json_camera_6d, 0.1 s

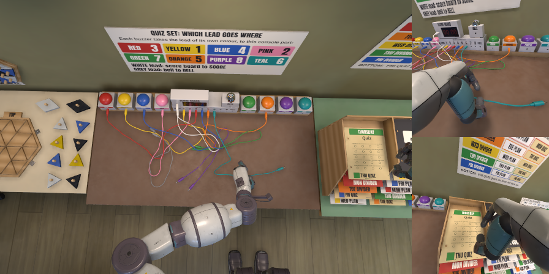R 688 92 901, -21 21 96, 42 -86 28, 10, tips 24 37 133, 26 80 135, 9 54 92. L 201 174 1191, 37 -1 93, 48 86 -18, 10, tips 24 -37 133, 26 -80 135, 9 -54 93. Base. Camera 1236, 1 -22 -98
{"right": {"position": [0.688, 0.092, 0.901], "rotation": [-0.882, -0.463, -0.089, 0.424, -0.861, 0.283], "gripper": 0.010, "thumb": [0.024, 0.037, 0.133], "index": [0.026, 0.080, 0.135], "middle": [0.009, 0.054, 0.092]}, "left": {"position": [0.201, 0.174, 1.191], "rotation": [0.794, -0.513, -0.325, 0.480, 0.858, -0.182], "gripper": 0.010, "thumb": [0.024, -0.037, 0.133], "index": [0.026, -0.080, 0.135], "middle": [0.009, -0.054, 0.093]}, "base": [0.000, 0.000, 0.000]}

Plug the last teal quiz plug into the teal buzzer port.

{"right": {"position": [0.688, 0.092, 0.901], "rotation": [-0.882, -0.463, -0.088, 0.424, -0.860, 0.283], "gripper": 0.010, "thumb": [0.024, 0.037, 0.133], "index": [0.026, 0.080, 0.135], "middle": [0.009, 0.055, 0.092]}, "left": {"position": [0.222, 0.172, 1.173], "rotation": [0.819, -0.465, -0.335, 0.426, 0.885, -0.189], "gripper": 0.010, "thumb": [0.024, -0.037, 0.133], "index": [0.026, -0.080, 0.135], "middle": [0.008, -0.055, 0.093]}, "base": [0.000, 0.000, 0.000]}
